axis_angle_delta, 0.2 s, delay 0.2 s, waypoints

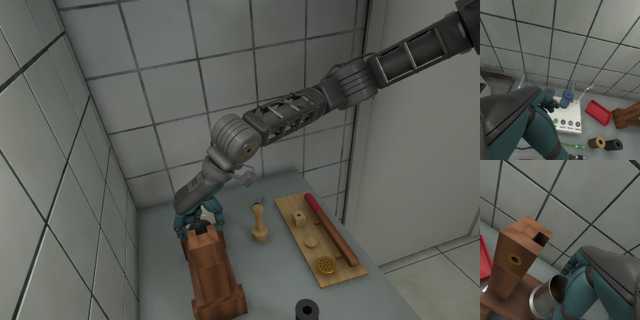R 707 -268 174, -1 -1 -100, 100 -5 -1, 39, tips 15 10 124, 15 84 125, 6 43 73, -10 40 65. L 526 249 382, -10 -67 -74, -88 -29 38, 96, tips 15 12 123, 21 -106 124, 4 -106 125, -13 -107 122. Base. Camera 713 205 648, -19 -81 -55, -95 29 -10

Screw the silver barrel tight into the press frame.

right position: 0.1 -0.1 0.1; rotation: 0.03 -0.01 1.00 21.5; gripper: 3.8; thumb: 0.0 0.1 0.0; index: 0.0 0.0 0.0; middle: 0.0 0.0 0.1; ring: 0.0 0.0 0.0
left position: 0.0 0.0 0.0; rotation: 0.94 0.32 -0.06 0.1
base: 0.0 0.1 0.0
